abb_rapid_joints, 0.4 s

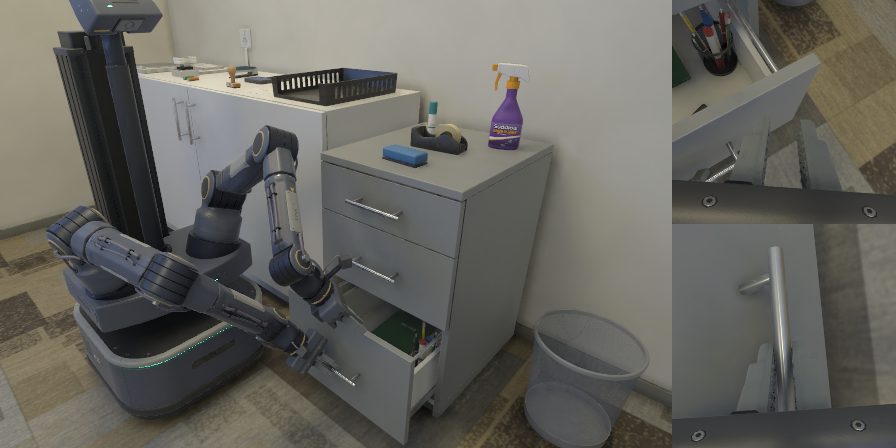R joints -9 94 23 77 23 -26 -18, 532 185 179, 50 51 -70, 0 -81 -58, 12. L joints -15 60 3 74 -74 62 -65, 643 156 407, 40 51 -76, 81 -58 3, 21. Torso joints 17. Camera 1157 -440 1041, -63 64 -43, 72 70 -1
T_ROB_R: MoveAbsJ [-9.1,94.5,23.0,77.2,22.7,-26.0,-18.4], vmax, fine, tool0;
T_ROB_R: g_MoveTo 11.7;
T_ROB_L: MoveAbsJ [-15.2,59.6,3.4,74.4,-74.2,62.4,-65.0], vmax, fine, tool0;
T_ROB_L: g_MoveTo 20.6;
Set_torso [17.1];

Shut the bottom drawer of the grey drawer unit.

T_ROB_R: MoveAbsJ [-22.8,99.8,19.5,62.7,36.4,-21.2,-20.5], vmax, fine, tool0;
T_ROB_R: g_MoveTo 0.0;
T_ROB_L: MoveAbsJ [-15.3,59.5,3.5,74.4,-74.2,62.5,-65.0], vmax, fine, tool0;
